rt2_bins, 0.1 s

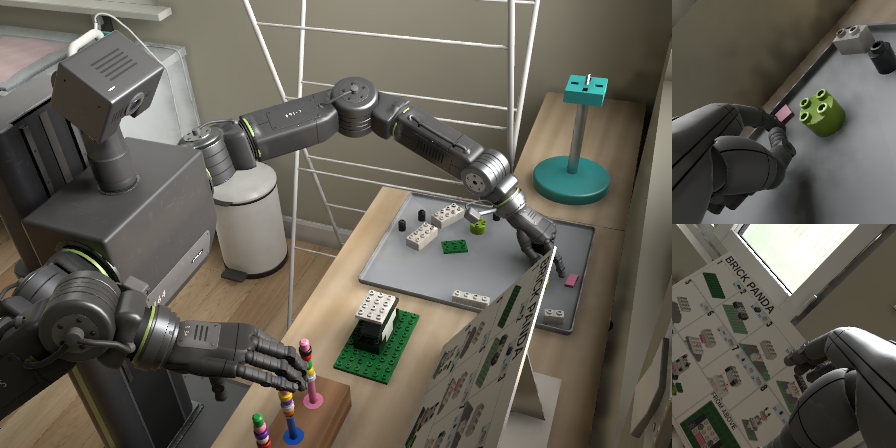R 470 -280 286, 31 14 -94, 85 40 34, 81, tips 13 -10 103, 18 89 104, 3 90 105, -11 90 102, -24 88 86. L 689 326 7, 14 -3 -99, -97 22 -14, 0, tips 28 -65 80, 24 -92 102, 5 -34 53, -8 -31 50, -18 -32 46. Base. Camera 771 -652 854, -36 70 -61, 91 40 -8

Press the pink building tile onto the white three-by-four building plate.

0 128 128 128 128 128 128 0 128 128 128 128 128 128 128 128 128 128 128 128 128 128 128 127 128 128 128 128 128 255 128 128 128 128 128 128 128 128 128 128 128 128 128 128 128 128 128 128
